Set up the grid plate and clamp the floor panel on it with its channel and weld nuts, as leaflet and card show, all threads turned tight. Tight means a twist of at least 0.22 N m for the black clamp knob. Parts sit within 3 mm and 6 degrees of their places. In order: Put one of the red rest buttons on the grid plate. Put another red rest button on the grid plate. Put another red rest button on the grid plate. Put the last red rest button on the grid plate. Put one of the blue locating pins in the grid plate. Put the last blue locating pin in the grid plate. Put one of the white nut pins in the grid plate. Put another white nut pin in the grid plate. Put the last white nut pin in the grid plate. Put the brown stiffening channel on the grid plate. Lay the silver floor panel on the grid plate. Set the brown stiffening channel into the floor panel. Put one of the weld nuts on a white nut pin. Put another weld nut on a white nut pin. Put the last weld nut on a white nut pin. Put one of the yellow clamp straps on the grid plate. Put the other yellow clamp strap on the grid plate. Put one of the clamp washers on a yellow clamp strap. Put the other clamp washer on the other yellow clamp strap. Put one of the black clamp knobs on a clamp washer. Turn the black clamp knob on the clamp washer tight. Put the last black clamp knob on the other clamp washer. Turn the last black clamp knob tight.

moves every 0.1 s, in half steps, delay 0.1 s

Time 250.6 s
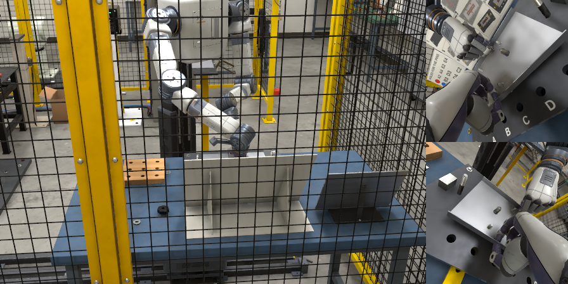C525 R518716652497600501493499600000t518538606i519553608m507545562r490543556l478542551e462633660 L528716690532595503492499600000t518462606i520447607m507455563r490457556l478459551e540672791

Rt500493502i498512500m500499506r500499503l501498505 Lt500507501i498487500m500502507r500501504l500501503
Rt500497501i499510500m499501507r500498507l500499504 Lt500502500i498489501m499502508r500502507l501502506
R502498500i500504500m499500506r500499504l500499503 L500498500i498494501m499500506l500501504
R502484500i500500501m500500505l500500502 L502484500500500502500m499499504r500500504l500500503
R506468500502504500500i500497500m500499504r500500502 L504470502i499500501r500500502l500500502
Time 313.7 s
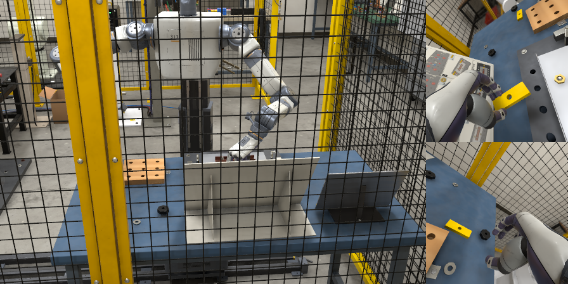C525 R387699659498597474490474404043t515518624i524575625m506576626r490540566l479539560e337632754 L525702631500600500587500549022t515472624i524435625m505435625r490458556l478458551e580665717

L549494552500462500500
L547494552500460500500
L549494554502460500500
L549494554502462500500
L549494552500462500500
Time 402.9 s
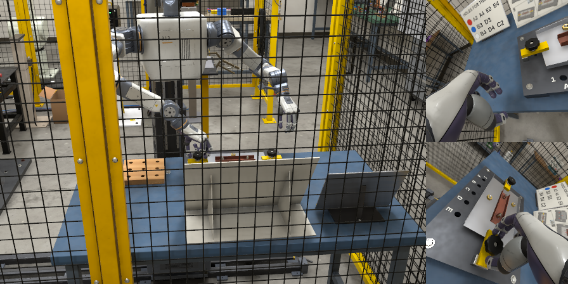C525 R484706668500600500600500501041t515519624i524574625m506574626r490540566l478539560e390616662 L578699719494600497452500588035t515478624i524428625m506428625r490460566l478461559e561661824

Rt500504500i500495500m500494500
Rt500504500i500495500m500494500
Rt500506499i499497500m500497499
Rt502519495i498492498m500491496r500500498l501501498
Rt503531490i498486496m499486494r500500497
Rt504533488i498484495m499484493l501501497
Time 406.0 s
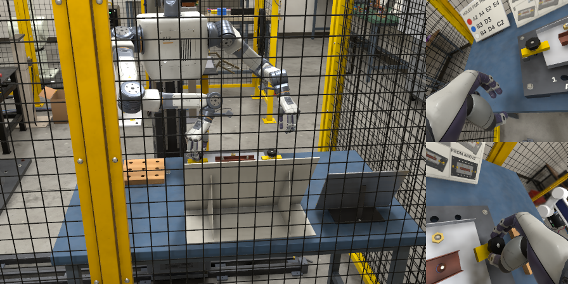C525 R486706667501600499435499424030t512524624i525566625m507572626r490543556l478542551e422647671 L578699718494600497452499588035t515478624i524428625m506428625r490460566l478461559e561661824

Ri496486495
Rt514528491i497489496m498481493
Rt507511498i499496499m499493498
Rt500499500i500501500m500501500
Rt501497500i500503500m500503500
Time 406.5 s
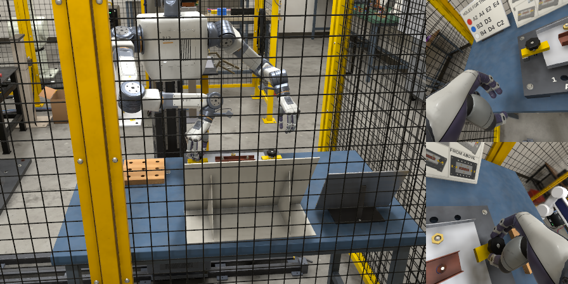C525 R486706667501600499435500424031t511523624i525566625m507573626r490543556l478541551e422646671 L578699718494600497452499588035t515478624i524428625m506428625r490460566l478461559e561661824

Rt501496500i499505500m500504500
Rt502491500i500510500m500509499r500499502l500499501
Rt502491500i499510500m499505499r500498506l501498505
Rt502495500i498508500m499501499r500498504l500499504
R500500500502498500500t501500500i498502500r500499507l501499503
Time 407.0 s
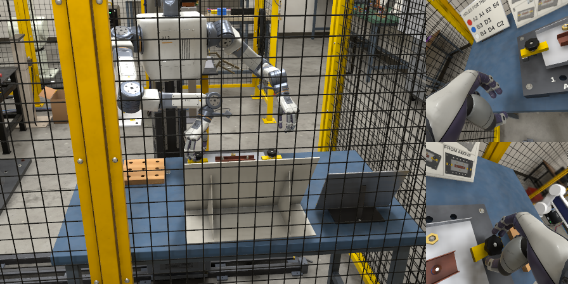C525 R484706668500600499433500426052t514513624i525579625m506580625r490541560l478540555e422647671 L578699719494600497452500588035t515478624i524428625m506428625r490460566l478461559e561661824

R500500500502476500500t501502500r500499505l500500502
R500500500500452500500t501502500r500499505
R498500500500436500500r500500502l500500502e465466478
R498500500500436500500r500500501
R498500500500456500500l501500502
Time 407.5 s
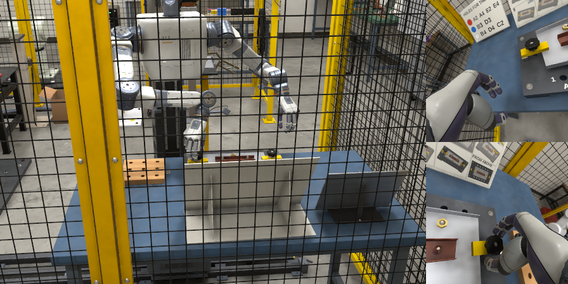C525 R484706668500600500467500406049t515515624i524579625m506579625r490540566l478540557e416641668 L578699719494600497452500588035t515478624i524428625m506428625r490460566l478461559e561661824

R500500500
hold
Rl500500501
Rt500505500i500495500m500496500
Rm500495500
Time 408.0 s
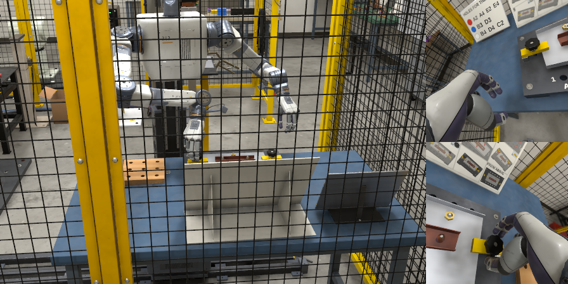C525 R484706668500600500474500403049t515515624i524579625m506579625r490540566l478540559e414640667 L578699719494600497452500588035t515478624i524428625m506428625r490460566l478461559e561661824

Ri500495500
Rt500504500i500495500m500495500
Ri500495500m500495500
Rt500499500i500495500
Ri500501500m500495500
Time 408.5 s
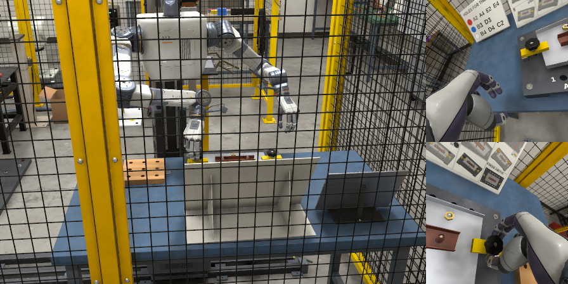C525 R484706668500600500474500404038t515518624i524572626m506570625r490540566l478540559e414640667 L578699719494600497452500588035t515478624i524428625m506428625r490460566l478461559e561661824

Rt501511498i499495499m500496499r500500499
Rt502524494i499489497m500490496r500500497l501500498
Rt502528493i499486497m500489496
R500500500500502500500t501523494i499488497r500500497l501501497
R500500500500526500500t501523494i498487497m500488496r500500497
R500500500500554500500t502527492i498486496m499487495l501500498e533524516
R500500502500570500500t503529491i498485496m499486494r500500497l500500498
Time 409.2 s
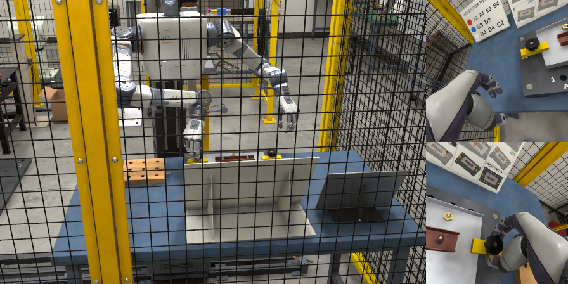C525 R484706668500600500468500405033t514522624i524570625m507570625r490540562l479540556e415641668 L578699719494600497452500588035t515478624i524428625m506428625r490460566l478461559e561661824

R498500502500570500500t508532490i497485496m499483494l500500498e541524520
R496500504500548502500t513532490i497485496m499482493r500501497l500500498
R494498506500522502500t518532490m498480493r500501497l500501498
Rt521532490m497480492l500501498
Rt522532489r500501498l500501498
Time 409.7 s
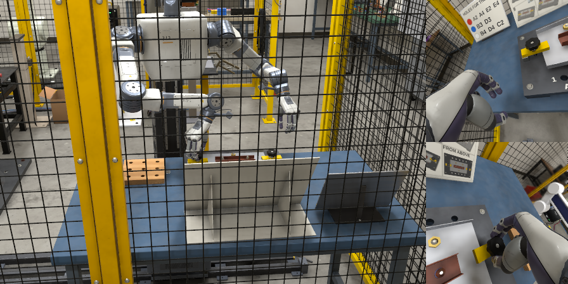C525 R485706667500600499430500428030t503524623i526566625m508571625r490541558l478541553e423646671 L578699718494600497452499588035t515478624i524428625m506428625r490460566l478461559e561661824

Rt516527493i497490497m498483494
Rt508510499i498496499m499493498r500500501l500500501
Rt500499500i500501500m500501500
Rt500497500i500503500m500503500
Rt500495500i500505500m500504500
Rt505491501i500510500m499509500r500500502l500500502
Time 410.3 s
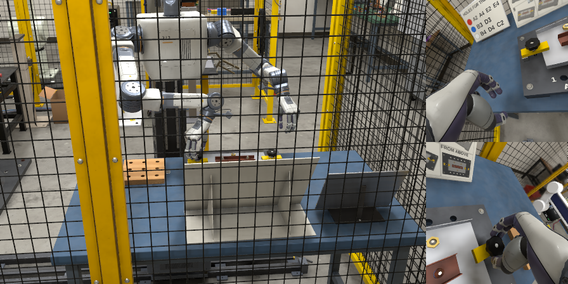C525 R484706668500600499430500429037t503521623i527570625m509574625r490541558l478541553e423646671 L578699719494600497452500588035t515478624i524428625m506428625r490460566l478461559e561661824

Rt508493501i499510500m498505500r500499504l501497503
R502502500t509496501i497507500m498502500l501498504
Rt507500501i497502500l500500503
Ri498499500r500500502l500501503
Rr500500502l500500502
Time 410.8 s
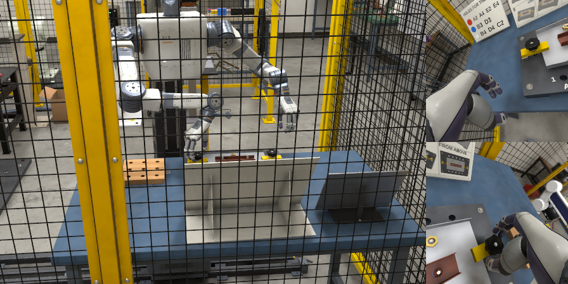C525 R484706668500600500429500429050t514515625i524579625m507579626r490540562l478540557e423646672 L578699719494600497452500588035t515478624i524428625m506428625r490460566l478461559e561661824

R500496500500494500500t501501500r500500502l501499502
R500492500500488500500r500500502
R500486500500476500500r500500502e489476487
R500482500500468500500t501500500
R498478498500462500500
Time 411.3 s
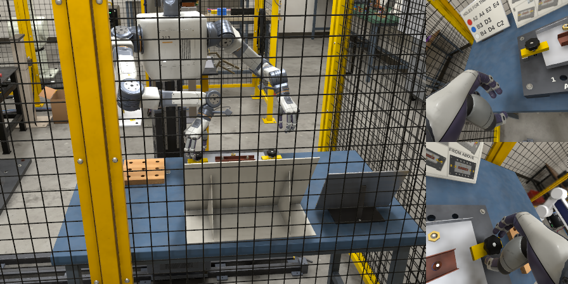C525 R485704669500600500441500419048t514516625i524578625m506579626r490540565l479539559e421642669 L578699719494600497452500588035t515478624i524428625m506428625r490460566l478461559e561661824

R498478500502462500500
R500478500500462500500
R498480498500466500500
R481484489500470500500
R461488478500474500500e441468483
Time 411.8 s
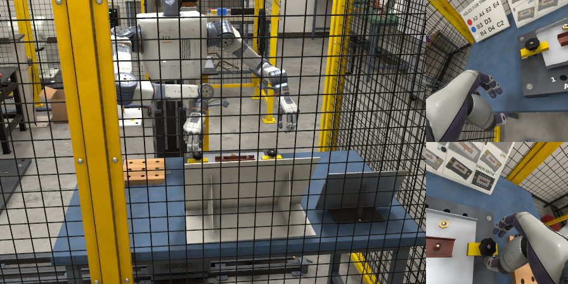C525 R483699668500600500469500405048t515515625i524578625m506579626r490540566l479539559e414636666 L578699719494600497452500588035t515478624i524428625m506428625r490460566l478461559e561661824

R436494467500480500500e419466484
R420498456500486500500e403470491
R407502451500490500500e392474499
R401502447500490500500e384472508
R401504449500490500500e385472516
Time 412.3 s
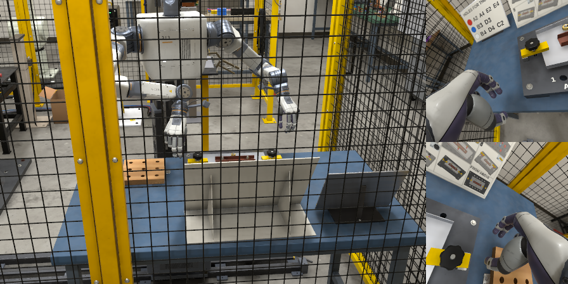C525 R465698658500600500481500402048t515515625i524578625m506579626r490540566l479539559e395629664 L578699719494600497452500588035t515478624i524428625m506428625r490460566l478461559e561661824

R407502449500490500500e393474523
R426502460502492500500e417476522
R451502472500496500500
R475502487500498500500
R492502496
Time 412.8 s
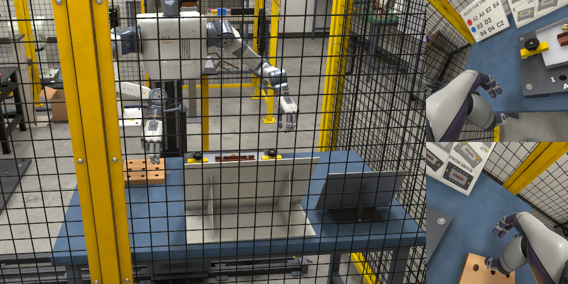C525 R446699648500600500488500401048t515515625i524578625m506579626r490540566l479539559e370623669 L578699719494600497452500588035t515478624i524428625m506428625r490460566l478461559e561661824

hold
hold
hold
hold
hold
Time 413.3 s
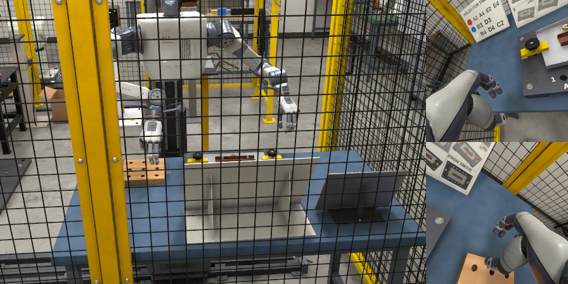C525 R446699648500600500488500401048t515515625i524578625m506579626r490540566l479539559e370623669 L578699719494600497452500588035t515478624i524428625m506428625r490460566l478461559e561661824

hold
hold
hold
hold
hold
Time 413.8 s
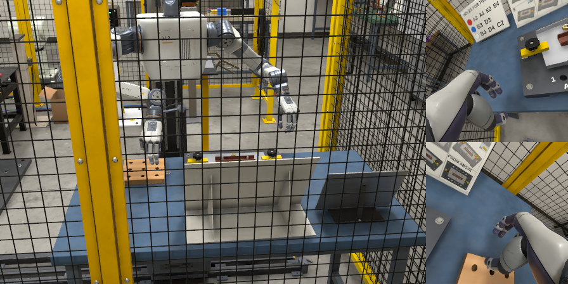C525 R446699648500600500488500401048t515515625i524578625m506579626r490540566l479539559e370623669 L578699719494600497452500588035t515478624i524428625m506428625r490460566l478461559e561661824

done
